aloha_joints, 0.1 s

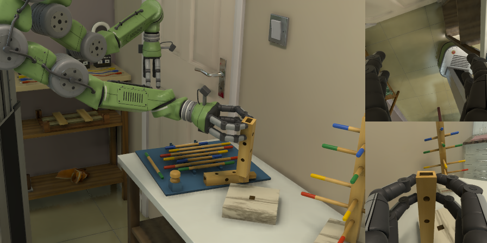R joints -32 -25 72 28 68 69 7, 610 -122 231, 89 -45 -10, -47 -87 -18, 23, tips 18 -19 145, 18 20 146, -18 20 146, -18 -19 145. L joints 48 -22 64 70 59 -146 108, 332 477 188, 0 0 -100, 13 -99 0, 126, tips 18 74 147, 18 -74 147, -18 -74 147, -18 74 147. Torso joints 829. Base. Camera 417 -1379 712, 2 94 -35, 100 -1 3
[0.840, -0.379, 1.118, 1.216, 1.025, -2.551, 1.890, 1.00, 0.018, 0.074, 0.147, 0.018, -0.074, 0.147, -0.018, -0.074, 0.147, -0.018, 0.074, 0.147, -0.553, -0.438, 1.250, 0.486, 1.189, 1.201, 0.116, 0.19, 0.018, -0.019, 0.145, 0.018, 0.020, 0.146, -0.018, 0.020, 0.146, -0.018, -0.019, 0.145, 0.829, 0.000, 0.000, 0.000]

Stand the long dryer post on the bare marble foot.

[0.840, -0.377, 1.116, 1.216, 1.024, -2.550, 1.889, 1.00, 0.018, 0.074, 0.147, 0.018, -0.074, 0.147, -0.018, -0.074, 0.147, -0.018, 0.074, 0.147, -0.425, -0.517, 1.230, 0.555, 1.046, 0.912, 0.209, 0.07, 0.018, 0.013, 0.128, 0.018, -0.024, 0.118, -0.018, -0.024, 0.117, -0.018, 0.023, 0.119, 0.829, 0.000, 0.000, 0.000]
